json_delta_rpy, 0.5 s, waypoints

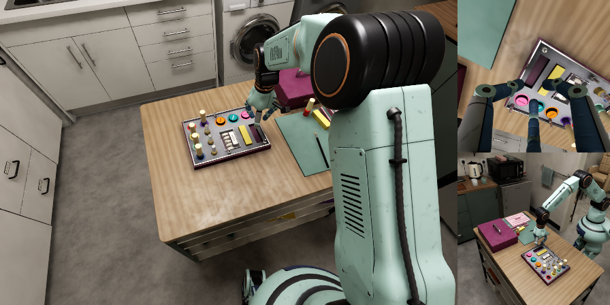R 555 175 97, 0 1 -100, -40 91 0, 36, tips 0 -26 146, 21 12 146, -23 13 145. Base. Head 7 59. Camera 36 219 701, 52 6 -85, 12 -99 0

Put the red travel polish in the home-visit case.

{"arm": {"position": {"x": 105.2, "y": -175.3, "z": 24.2}, "rotation": {"roll": -0.3, "pitch": 0.3, "yaw": -7.5}, "grip": 0.23, "thumb": {"thumb_x": 0.0, "thumb_y": 2.5, "thumb_z": 1.1}, "index": {"index_x": -0.5, "index_y": -0.4, "index_z": 0.8}, "middle": {"middle_x": 1.7, "middle_y": -0.7, "middle_z": 1.0}}, "base": {"forward": 0.0, "left": -0.1, "turn_left": 0.0}}
